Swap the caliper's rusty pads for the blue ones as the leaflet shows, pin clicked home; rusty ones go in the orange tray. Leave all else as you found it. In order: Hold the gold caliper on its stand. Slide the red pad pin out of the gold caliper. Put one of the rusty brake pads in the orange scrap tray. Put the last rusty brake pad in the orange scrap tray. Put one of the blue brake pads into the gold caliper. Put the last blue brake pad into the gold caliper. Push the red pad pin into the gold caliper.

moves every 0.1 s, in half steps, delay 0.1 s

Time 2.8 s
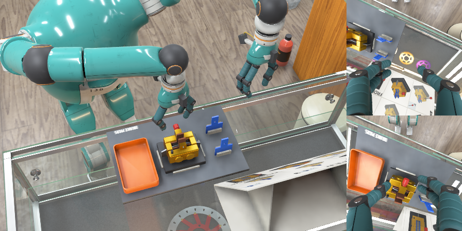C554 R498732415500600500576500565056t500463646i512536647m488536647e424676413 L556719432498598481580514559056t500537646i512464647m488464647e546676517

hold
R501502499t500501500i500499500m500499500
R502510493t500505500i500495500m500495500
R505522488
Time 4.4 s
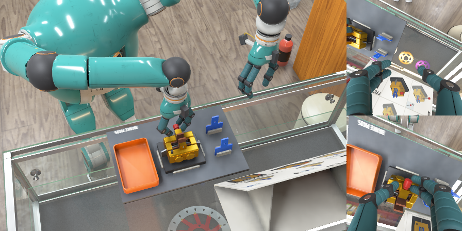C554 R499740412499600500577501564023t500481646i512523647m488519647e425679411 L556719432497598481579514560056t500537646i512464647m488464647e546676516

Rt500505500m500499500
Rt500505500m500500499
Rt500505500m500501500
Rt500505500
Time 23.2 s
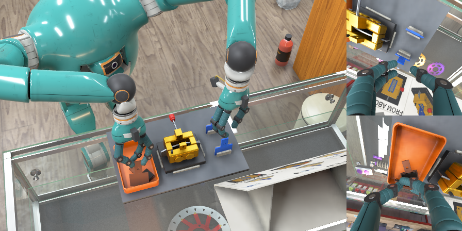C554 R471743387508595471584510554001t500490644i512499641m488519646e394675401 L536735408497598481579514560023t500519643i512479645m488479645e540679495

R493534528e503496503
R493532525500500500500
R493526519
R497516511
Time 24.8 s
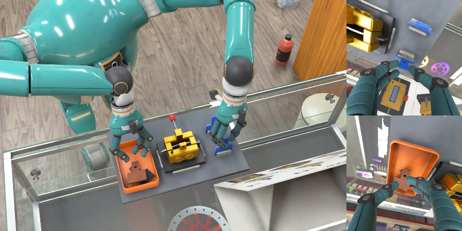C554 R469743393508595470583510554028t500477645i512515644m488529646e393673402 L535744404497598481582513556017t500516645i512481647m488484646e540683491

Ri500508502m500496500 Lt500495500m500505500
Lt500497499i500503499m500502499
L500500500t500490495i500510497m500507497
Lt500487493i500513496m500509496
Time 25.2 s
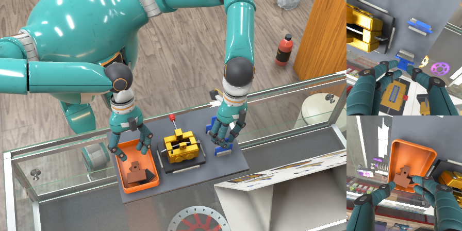C554 R470741393508595470584510554036t500473646i512525647m488527646e393672402 L536744404497598481582513556011t500512645i512480646m488489646e540683491

Ri500501500
Lt500489495i500514496m500506498
Li500515495
R497500500 L500496500t500489495i500516495
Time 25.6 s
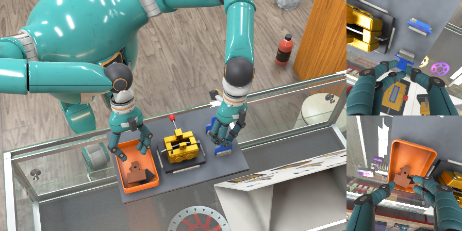C554 R469741393508595470584510554036t500473646i512526647m488526646e393672402 L535744404497598481582513556004t500509643i512480647m488497643e540683491

R486492505503500500500 L500484500t500488495i500517494m500502499
R468484510505498503500 L499468499
R452474516508496503500 L496448498i500518494m500502499e485478498
R439468519511496503500 L489434499501502501500t500487494i500519494m500503499e479474495
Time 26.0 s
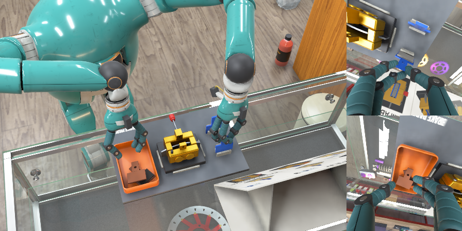C554 R465739395507596473583509555036t500473646i512526647m488526646e389672402 L535739404497598481582513556003t500509644i512479647m488498642e539682491

R431462522512496505500 L472426496503502503500t500486493i500520493m500504498e472474490
R428462524514496506500 L451428493t500485492i500521492m500505498
R432464523512496505500 L427440490504500502500i500522492
R442470519511496503500e448516498 L413458489
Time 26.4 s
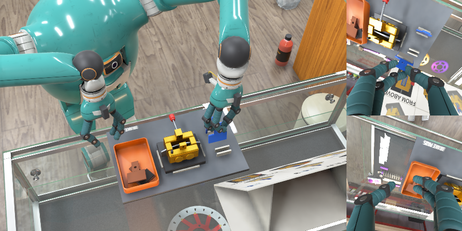C554 R450731400505598482581506559036t500473646i512526647m488526646e375671403 L528724403495598482582514556002t500508644i512479647m488500642e533676489

R457478515508496503500e463518495 L410478489504500502500t500485493
R471486510505498503500e477510499 L414492491
R486492505e489500502 L437500492501502501500
R497498503501500501500 L462508496
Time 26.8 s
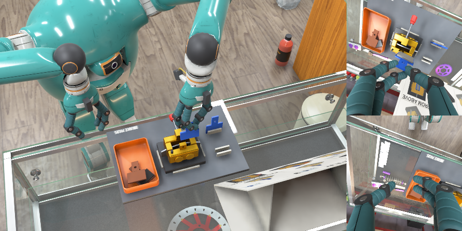C554 R442727403504599487579504561036t500473646i512526647m488526646e366673403 L509720401495599485582513556002t500508644i512479647m488500642e525672484

L483508499
L494504500i500523491m500504498
hold
hold
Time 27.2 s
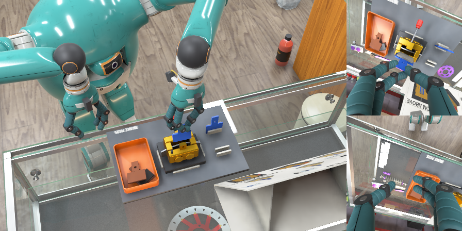C554 R442727404504599488579505561036t500473646i512526647m488526646e366673403 L505721401494599485582513555002t500508644i512479647m488500642e524671483

hold
hold
L503500503500496503500
L505502506500490508500
L508506506498490513500
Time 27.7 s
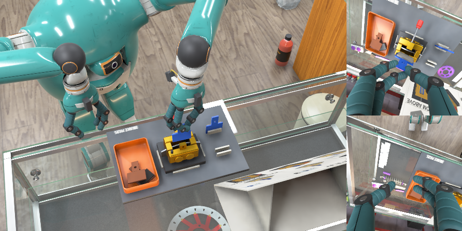C554 R442727404504599488579505561036t500473646i512526647m488526646e366673403 L505721401494599485582514556002t500508644i512479647m488500642e524671483

R500500500 L507508505498494515500
L508508503496498517500
L507510502495500515500
L508510503495500515500
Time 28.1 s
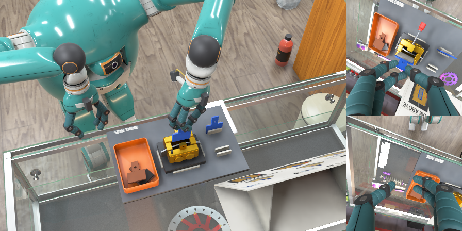C554 R442727404504599488579505561036t500473646i512526647m488526646e366673403 L507723402484597483577523560002t500508644i512479647m488500642e529674486

L507508502495500512500
L506510500495500507500
L500512500
L499512501
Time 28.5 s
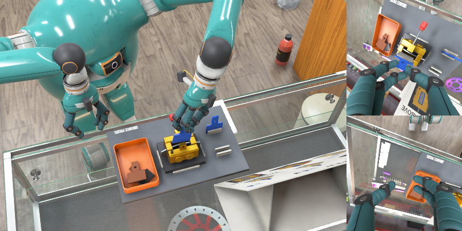C554 R442727404504599488579505561036t500473646i512526647m488526646e366673403 L508725402476595479574532559002t500508644i512479647m488500642e534676489

L500510500
L501510499497500500500
L500512500
L500512500t500486493i500524490
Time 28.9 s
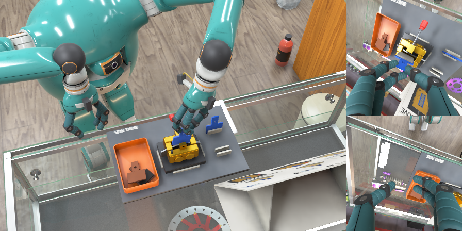C554 R442727404504599488579505561036t500473646i512526647m488526646e366673403 L508727402476594478574533558002t500508644i512479647m488500642e534677489

L503508500496500498500
L507506502493500498500
L508506503493498498500
L504508502497498497500
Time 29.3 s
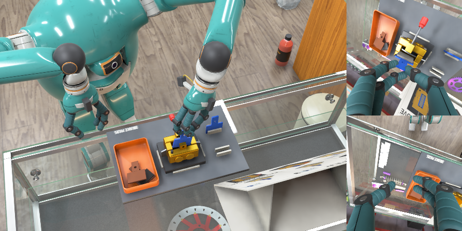C554 R442727403504599488579504561036t500473646i512526647m488526646e366673403 L508729402476594475575534557002t500509644i512480647m488500642e536677491

L500510500499500496500
L494510500500500494500
L493508498502500490500
L492506497503500489500
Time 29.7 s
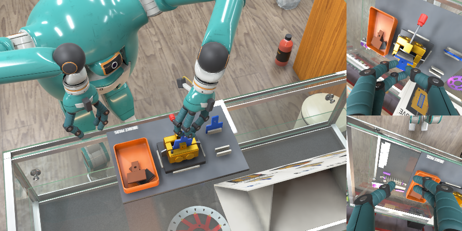C554 R442727403504599488579505561036t500473646i512526647m488526646e366673403 L509732402479594474575533557002t500509644i512480647m488500642e536677492

L490506495505500488500
L490506495505500488500
L490506498503500489500
L493508498503500492500
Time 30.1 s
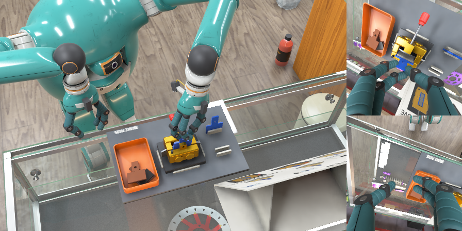C554 R442727404504599488579505561036t500473646i512526647m488526646e366673403 L507733401488596477578524558002t500509644i512480647m488500642e532675489

L497508500
L499510499
L500512500
L500512500
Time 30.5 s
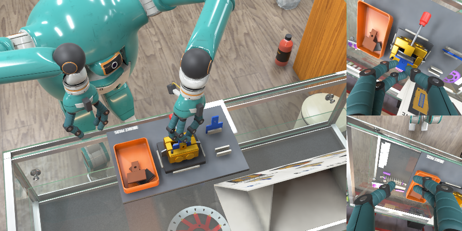C554 R442727404504599488579505561036t500473646i512526647m488526646e366673403 L506735401492597478579520559002t500509644i512480647m488500642e531675487

L500510500
L500510500
L500508500
hold
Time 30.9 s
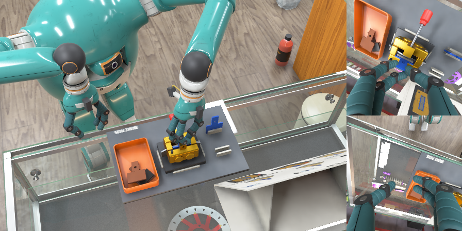C554 R442727404504599488579505561036t500473646i512526647m488526646e366673403 L506737401491597478579520558002t500509644i512480647m488500642e531676487

hold
Lt500491496i500516494m500502499
L500498500t500498499i500504499m500501500
Lt500501500i500499500m500499500
L500496500t500502500i500498500m500497500
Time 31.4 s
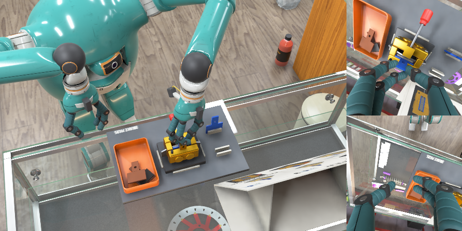C554 R442727404504599488579505561036t500473646i512526647m488526646e366673403 L506738401491597478579520558003t500510645i512479647m488500642e531676487

L501484501t500503500i500497500m500496500
L503470503t500507500i500495500m500492501
L513474515t500515500i500488499m500480503
L525488531501500499500t500514501i500492500m500480504e511486530
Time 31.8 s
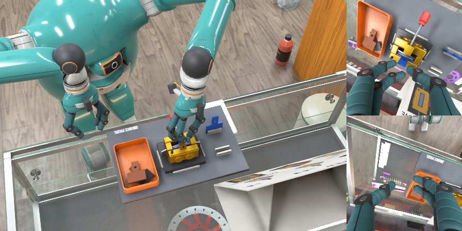C554 R442727404504599488579505561036t500473646i512526647m488526646e366673403 L507734402491597478579520558013t500515645i512475647m488494642e531675487

L541498546502498496500i500497499m500484503
L552502558502498496500i500504500m500491502
L557504564502500496500i500505500m500495501
L557508564503500495500
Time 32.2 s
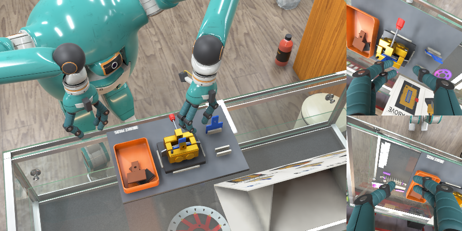C554 R442727404504599488579504561036t500473646i512526647m488526646e366673403 L516733412494597478578518559037t500527646i512470647m488476646e536673497

L553510557
L543512548503500497500
L532512536503500497500
L521510524
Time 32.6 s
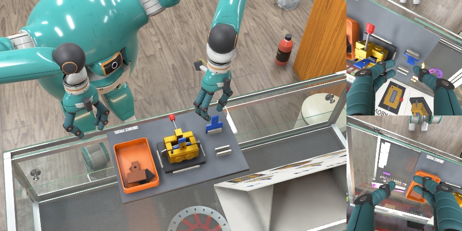C554 R442727404504599488579504561036t500473646i512526647m488526646e366673403 L527735424497598480579515560036t500527646i512473647m488474646e543674509

L511504512
hold
hold
hold
hold
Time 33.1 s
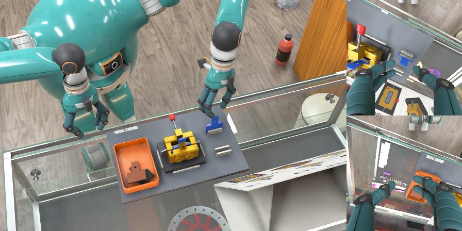C554 R442727404504599488579505561036t500473646i512526647m488526646e366673403 L529736426497598480579514560036t500527646i512473647m488474646e544675512

L503512492500502500500t500496500i500505500m500504500
L506522486501506499500t500495500m500505500
L506528486501506499500t500495500i500505500
L503526489500506500500t500495500i500505500m500505500
